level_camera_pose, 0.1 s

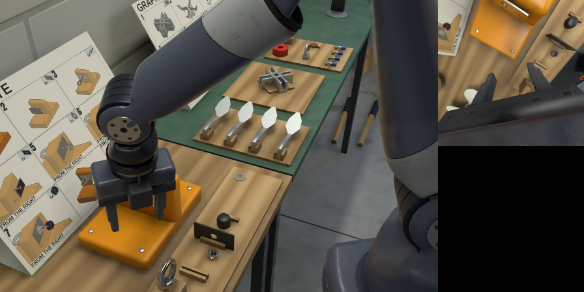R -132 532 535, -9 98 15, 93 2 36, 61. Base. Camera 666, 0 59 80, 100 1 0
R467633384491598515593502536061 B500500500

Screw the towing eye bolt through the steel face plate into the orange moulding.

R470633379488598515586502551061
